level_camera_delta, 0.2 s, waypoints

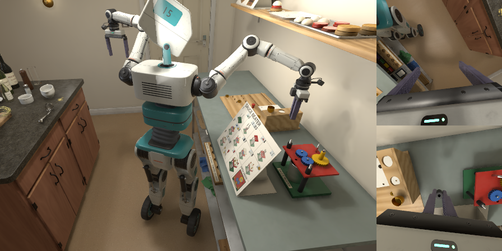R 565 625 1006, 0 100 1, -16 1 -99, 19. L -495 451 1562, 0 100 0, -94 0 35, 128. Base. Camera 835, 0 56 83, 100 1 0

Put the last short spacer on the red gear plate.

R515496403499502499481 L500500500500500500500 B500500500
